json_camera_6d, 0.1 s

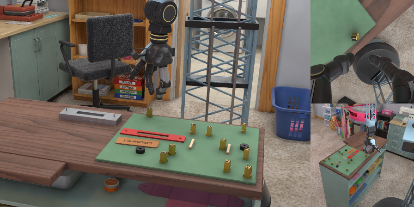R 0 -45 1446, -6 92 39, -50 -37 78, 26, tips 0 -26 176, 30 125 157, 0 23 178, -30 121 160. Camera 1359, 3 -94 -35
{"arm": {"position": [0.000, -0.045, 1.446], "rotation": [-0.863, 0.145, -0.484, -0.501, -0.368, 0.783], "gripper": 0.026, "thumb": [0.000, -0.026, 0.176], "index": [0.030, 0.125, 0.157], "middle": [0.000, 0.023, 0.178], "ring": [-0.030, 0.121, 0.160]}}

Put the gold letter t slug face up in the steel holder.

{"arm": {"position": [0.004, -0.044, 1.447], "rotation": [-0.828, 0.173, -0.533, -0.557, -0.357, 0.750], "gripper": 0.026, "thumb": [0.000, -0.026, 0.176], "index": [0.030, 0.125, 0.157], "middle": [0.000, 0.023, 0.178], "ring": [-0.030, 0.125, 0.156]}}
